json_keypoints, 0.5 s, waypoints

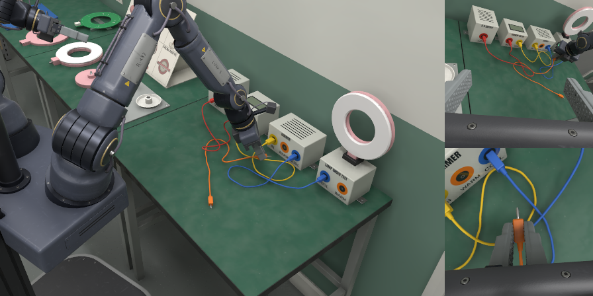R 504 -400 85, 27 -35 -90, -78 -62 0, 12. L 372 143 345, 58 -70 -41, -57 -71 40, 110. Base. Camera -419 -875 934, 65 43 -63, 57 -82 2
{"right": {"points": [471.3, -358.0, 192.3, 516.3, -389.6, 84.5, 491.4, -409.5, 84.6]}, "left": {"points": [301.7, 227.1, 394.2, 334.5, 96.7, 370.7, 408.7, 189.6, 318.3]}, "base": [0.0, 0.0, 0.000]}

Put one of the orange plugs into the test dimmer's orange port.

{"right": {"points": [504.4, -383.5, 175.9, 557.5, -393.5, 68.3, 550.3, -412.2, 68.4]}, "left": {"points": [301.6, 226.2, 394.4, 334.5, 95.9, 370.8, 408.7, 188.9, 318.5]}, "base": [0.1, 0.0, 0.000]}
